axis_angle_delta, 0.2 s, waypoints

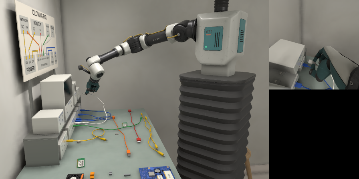R 244 -747 144, 25 -33 -91, -78 -63 2, 3, tips 19 33 107, 18 56 109, 7 45 63, -10 43 56, -22 42 51. Base. Camera 1101 370 470, -75 -62 -21, -64 77 0

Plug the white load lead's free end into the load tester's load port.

position: 0.8 -0.9 0.1; rotation: -0.20 -0.07 0.98 3.1; gripper: 0.0; thumb: -0.1 0.5 -0.3; index: 0.2 -1.0 -0.6; middle: 0.0 0.0 0.0; ring: 0.0 0.0 0.1; little: 0.0 0.0 0.0
base: 0.0 0.0 0.0
